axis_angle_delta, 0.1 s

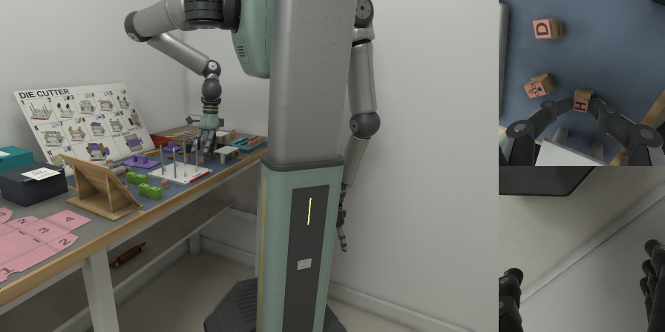R 151 -334 434, 1 -5 -100, 99 11 0, 126, tips 0 -75 145, 23 74 147, 0 74 147, -23 74 147. L 269 194 850, -15 9 -98, 83 -53 -17, 14, tips 0 16 145, 23 -102 129, 0 -16 147, -23 -102 130. Base. Camera -863 419 1207, 89 -31 -34, -32 -95 2

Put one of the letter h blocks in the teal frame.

right position: 0.0 0.0 0.0; thumb: 0.0 0.0 0.0; index: 0.0 0.0 0.0; middle: 0.0 0.0 0.0; ring: 0.0 0.0 0.0
left position: 0.0 0.0 0.9; gripper: 0.0; thumb: 0.0 -0.3 -0.2; index: 0.0 0.6 0.5; middle: 0.0 0.6 -0.3; ring: 0.0 0.5 0.4
base: 0.0 0.0 0.0
